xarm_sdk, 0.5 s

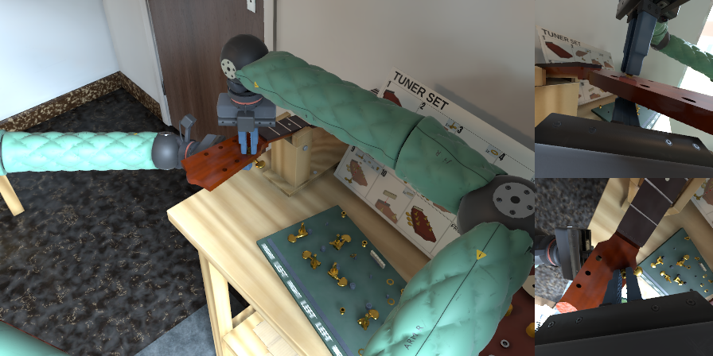R 744 99 1025, 0 0 -100, 42 -91 0, 9. L 743 109 973, 6 -98 17, -100 -6 0, 0. Base. Camera 73 -295 1719, 62 33 -71, 46 -89 -1
right.set_servo_cartesian([744.0, 98.9, 1025.1, -180.0, 0.2, 24.6])
right.set_gripper_position(72)
left.set_servo_cartesian([743.4, 109.0, 973.1, -1.1, -80.4, 94.7])
left.set_gripper_position(0)
base.move(0.0, 0.0, 0.0)

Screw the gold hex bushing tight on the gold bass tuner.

right.set_servo_cartesian([743.4, 98.3, 1024.4, -179.9, 0.1, -22.7])
right.set_gripper_position(1)
left.set_servo_cartesian([743.1, 108.5, 976.1, -1.1, -79.7, 94.7])
